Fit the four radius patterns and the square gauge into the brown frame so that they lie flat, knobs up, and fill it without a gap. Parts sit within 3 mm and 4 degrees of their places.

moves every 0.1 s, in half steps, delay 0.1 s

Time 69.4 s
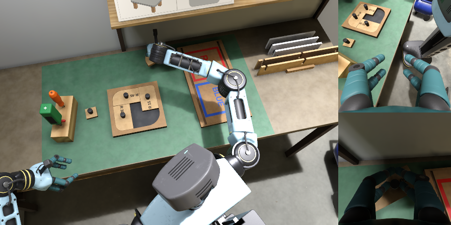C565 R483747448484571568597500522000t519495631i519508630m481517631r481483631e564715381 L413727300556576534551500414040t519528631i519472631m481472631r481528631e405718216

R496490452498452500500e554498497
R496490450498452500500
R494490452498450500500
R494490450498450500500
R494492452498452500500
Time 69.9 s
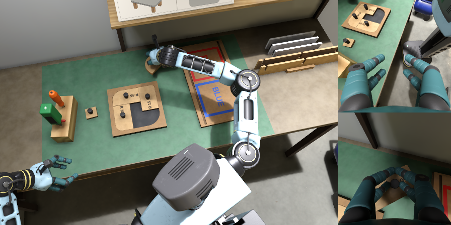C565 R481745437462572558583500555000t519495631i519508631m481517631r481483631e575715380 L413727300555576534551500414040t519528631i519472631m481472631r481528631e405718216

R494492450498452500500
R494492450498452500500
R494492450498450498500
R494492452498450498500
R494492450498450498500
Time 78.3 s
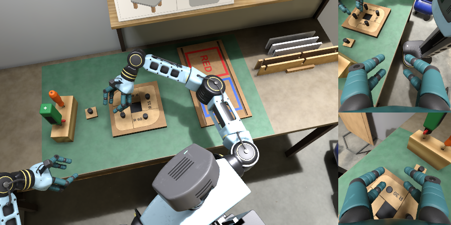C565 R439738371449567447428500569039t519472631i519528631m481528631r481472631e538719377 L413727300555576534552501414040t519528631i519472631m481472631r481528631e404718216

R412506509501546504500e466486484
R412506509501546504500e461486481
R414508509500546502500
R416514509500544502500
R424520508501540504500
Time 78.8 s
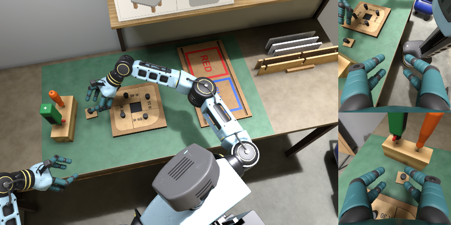C565 R419740373434567466455500589039t519472631i519528631m481528631r481472631e529717372 L413727300555576534552500414040t519528631i519472631m481472631r481528631e405718216

R438530506501534504500
R458534505501524504500
R478534503500514502500
R492524501
R500514500
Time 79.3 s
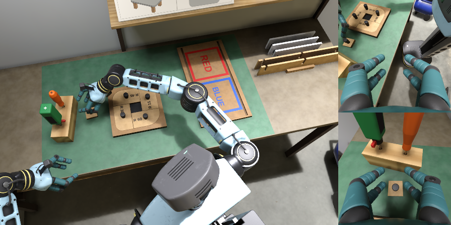C565 R410746375428566477470500595039t519472631i519528631m481528631r481472631e524719368 L413727300555576534552501414040t519528631i519472631m481472631r481528631e405718216

hold
hold
hold
R502516500t500501500i500499500
R502536500t500505499i500493498m500494499r500506499
R502550500t500505500i500495500m500495500r500504500
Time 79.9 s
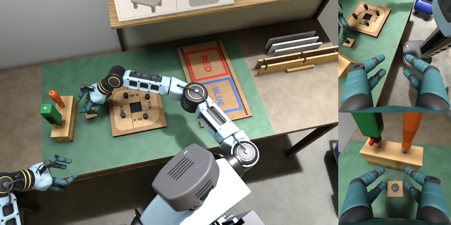C565 R410749375428566477470500595039t519473631i519527631m481528631r481472631e524720369 L413727300555576534552501414040t519528631i519472631m481472631r481528631e405718216

R502552500t500505500i500495500r500504500
R502538500t500504500i500496500m500496500r500504500
R504524499t500505500i500495500m500496500r500504500
R504510499t500505500i500495500m500496500r500504500
R504504499t500505500i500495500m500496500r500504500
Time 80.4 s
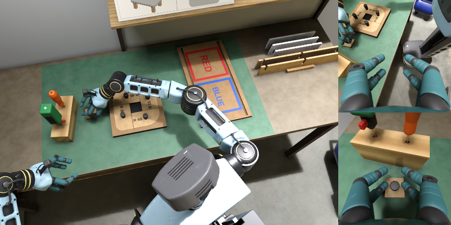C565 R410758375428566477470500595023t519480631i519520631m481521631r481479631e524724369 L413727300555576534552501414040t519528631i519472631m481472631r481528631e405718216

Rt500505500i500495500m500496500r500504500
Rt500505500i500495500m500496500r500504500
Rt500505500i500495500m500496500r500504500
Rt500505500i500495500m500501500r500499500
Rt500505500i500495500m500501500
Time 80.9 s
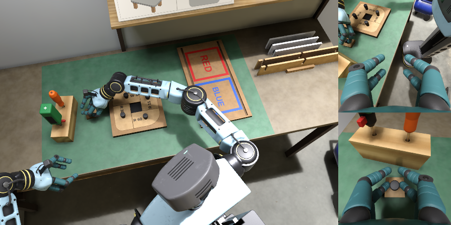C565 R410758375428566477470500595009t519488631i519513631m481518631r481482631e524725369 L413727300555576534552501414040t519528631i519472631m481472631r481528631e405718216

Rt500505500i500495500
Rt500505500i500495500
Rt500504500i500495500
Rt500501499i500498499m500497499r500502499
Rt500506497i500490496m500489497r500511497
